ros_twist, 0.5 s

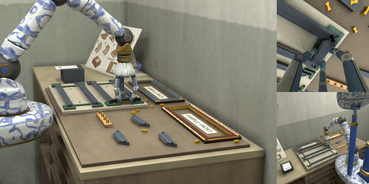R 531 32 59, 0 0 -100, 0 -100 0, 40, tips 0 -27 153, 25 14 152, -25 14 152. Base. Camera 27 -1766 554, 29 92 -25, 95 -30 0

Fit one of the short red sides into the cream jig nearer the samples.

twist: {linear: {x: 0.001, y: -0.001, z: -0.011}, angular: {x: 0.00, y: 0.00, z: 0.00}}
gripper: {position: 0.025}
thumb: {thumb_x: 0.000, thumb_y: 0.000, thumb_z: 0.000}
index: {index_x: 0.000, index_y: 0.000, index_z: 0.000}
middle: {middle_x: 0.000, middle_y: 0.000, middle_z: 0.000}
cmd_vel: {linear: {x: 0.000, y: 0.000}, angular: {z: 0.000}}
